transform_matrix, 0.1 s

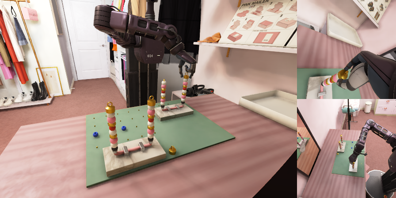R 469 0 199, 1 0 -100, 65 76 0, 17, tips 14 18 105, 12 57 106, 6 38 63, -8 35 56, -17 33 50. Base. Camera 992 -434 370, -83 38 -41, 41 91 1
matrix: -0.762 0.648 0.005 0.469 0.648 0.762 -0.001 0.000 -0.005 0.003 -1.000 0.199; gripper: 0.017; thumb: 0.014 0.018 0.105; index: 0.012 0.057 0.106; middle: 0.006 0.038 0.063; ring: -0.008 0.035 0.056; little: -0.017 0.033 0.050
base: 0.000 0.000 0.000

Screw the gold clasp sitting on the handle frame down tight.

matrix: -0.762 0.648 0.005 0.469 0.648 0.762 -0.001 0.000 -0.005 0.002 -1.000 0.198; thumb: 0.003 0.019 0.105; index: 0.023 0.056 0.106; middle: 0.006 0.038 0.062
